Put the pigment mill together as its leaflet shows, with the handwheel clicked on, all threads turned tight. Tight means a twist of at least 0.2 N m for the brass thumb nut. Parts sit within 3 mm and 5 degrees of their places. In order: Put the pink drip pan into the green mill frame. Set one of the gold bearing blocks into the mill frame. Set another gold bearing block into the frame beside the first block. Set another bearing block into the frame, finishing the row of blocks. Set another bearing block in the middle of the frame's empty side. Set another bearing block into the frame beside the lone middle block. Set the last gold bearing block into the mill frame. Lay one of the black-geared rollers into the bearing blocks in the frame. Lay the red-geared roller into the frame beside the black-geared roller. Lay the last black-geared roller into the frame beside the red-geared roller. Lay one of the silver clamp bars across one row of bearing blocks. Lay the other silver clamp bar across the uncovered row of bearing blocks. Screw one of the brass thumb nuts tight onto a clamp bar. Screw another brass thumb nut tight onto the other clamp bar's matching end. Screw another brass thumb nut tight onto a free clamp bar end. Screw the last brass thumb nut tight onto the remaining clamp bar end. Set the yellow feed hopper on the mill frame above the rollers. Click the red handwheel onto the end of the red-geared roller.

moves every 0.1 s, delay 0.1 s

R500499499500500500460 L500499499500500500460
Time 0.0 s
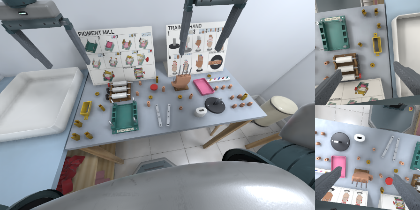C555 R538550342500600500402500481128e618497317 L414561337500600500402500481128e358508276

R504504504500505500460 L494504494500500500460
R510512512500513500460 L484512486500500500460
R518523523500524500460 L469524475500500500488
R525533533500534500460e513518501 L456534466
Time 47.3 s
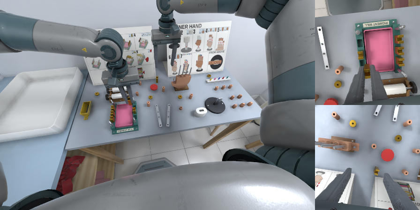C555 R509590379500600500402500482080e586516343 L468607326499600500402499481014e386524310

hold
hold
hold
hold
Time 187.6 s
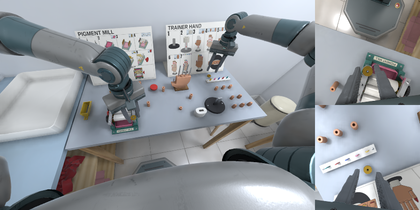C555 R591612397500600500406500535041e632538322 L473606304500600499435499424034e391520312

L499499499500420500500e501487496
L499499499501420500500
L499499499501420500500
L500500499501420500500e503486497
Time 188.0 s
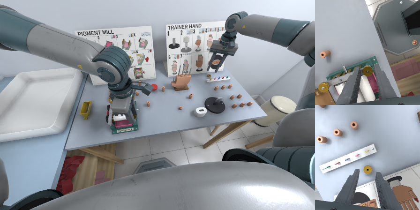C555 R591612397500600500406500535041e632538322 L473606304500600500526500403034e392515310

L500499499500420500500
L500500499500420499500e504485496
L499499499500420500500
L499499499500420500500
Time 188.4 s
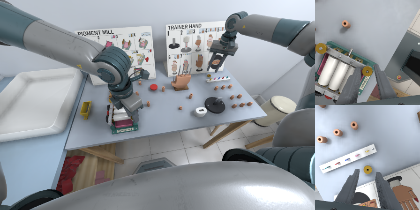C555 R591612397500600500406500535041e631538322 L473606304500600500585500447034e393511309

L499499499500420500500e506484496
L500499499500420500500
L499499499500420500500
L499499499500421500500e508483495
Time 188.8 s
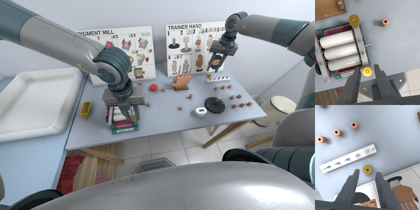C555 R591612397500600500406500535041e632538322 L473606304500600500596500529034e395506308

L499500499500435500500
L499499499500458500500
hold
hold
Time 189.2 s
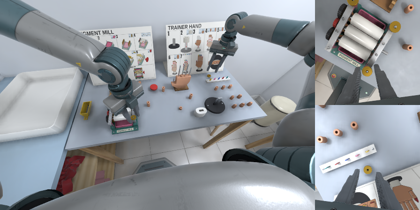C555 R591612397500600500406500535041e631538322 L473606304500600500559500581034e396502307

hold
hold
L500500499501504500467
L500500499501524500500
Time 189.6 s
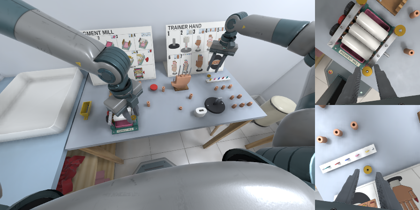C555 R591612397500600500406500535041e631538322 L473606304500600500556500583031e396502307

L500500499501547500500
L500500499500566500500e493516505
L500500499500575500500
L500500499500579500500
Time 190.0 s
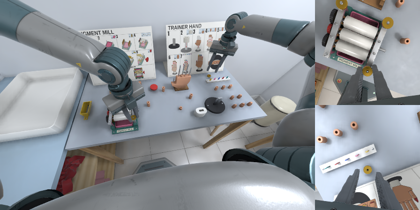C555 R591612397500600500406500535041e632538322 L473606304500600500587500549024e395506308

L500500499500580500500e492518505
L500500499500580500500
L500500499500580500500
L500500499500580500500e493517504
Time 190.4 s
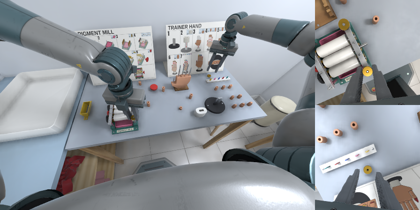C555 R591612397500600500406500535041e632538322 L473606304500600500594500467024e393511309

L500500499500580500500
L500500499500580500500e495516504
L500500499500580500500
L499500499500580499500e495515502
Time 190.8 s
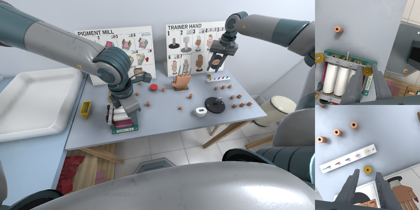C555 R591612397500600500406500535041e632538322 L473606304500600500526500404024e392516311

L499500499500580499500
L499500499500580500500
L499500499500580500500e497515503
L499500499500580500500
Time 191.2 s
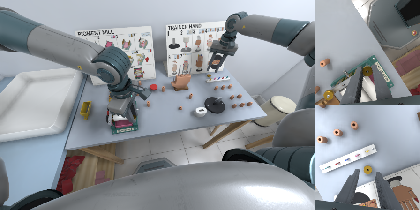C555 R591612397500600500406500535041e631538322 L473606304500600500454500411024e390520312

L499500499500580500500
L499500499500580500500e499513503
L499500499500580500500
L500500499500580500500
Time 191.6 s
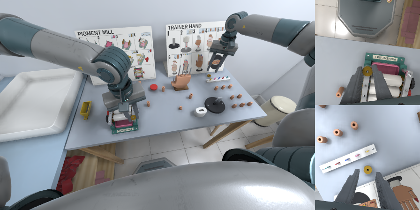C555 R591612397500600500406500535041e631538322 L473606304500600499403500476024e390524312

L500500499500580500500e499515504
L500500499500581500500
L500500499500581500500e499513503
L500500499500578500500
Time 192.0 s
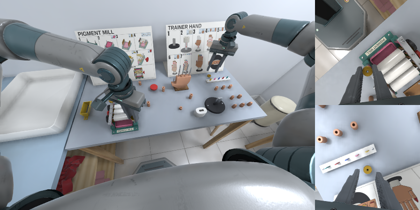C555 R591612397500600500406500535041e632538322 L473607304499600500418500558024e390528313

L500500499500542500500
L500500499500495500510e499500500
L500500499500455500500e498492498
L500500499500433500500
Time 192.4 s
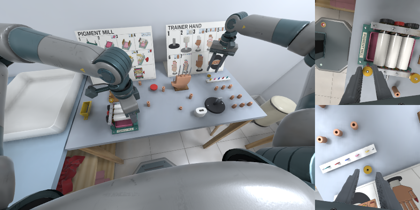C555 R591612397500600500406500535041e632538322 L473607304499600500446500584034e390529314

L499499499500424500500
L499499499501421500500e499490498
L499499499500420500500e500488497
L499499499500420500500
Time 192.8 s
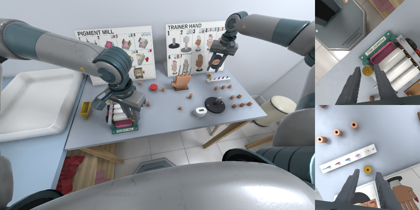C555 R591612397500600500406500535041e632538322 L473606304499600500402500520034e390525313

L500499499500420500500
L500499499500420500500e500488497
L499499498500420500500
L499499498500420500500
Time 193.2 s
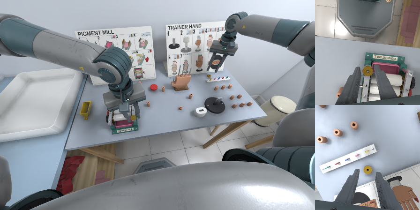C555 R591612397500600500406500535041e632538322 L473607304500600499421499439034e391521312

L499499498500420500500e501487496
L500500499500420500500
L500499499501420500500
L500499499501420500500e503486497
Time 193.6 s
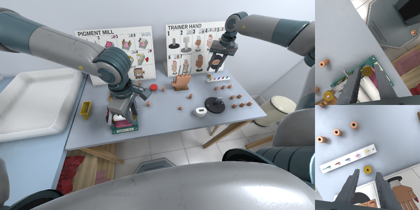C555 R591612397500600500406500535041e632538322 L473606304500600499494499400034e391517311

L499499499501420500500
L499499499500420500500e503485496
L499500499500421500500
L499499499500421500500
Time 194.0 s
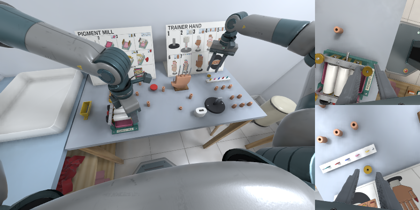C555 R591612397500600500406500535041e631538322 L473606304500600500571500430034e393512310

L499499499500420500500e505485496
L499499499500420500500
L499499499501420500500
L499500499500420500500e507484496
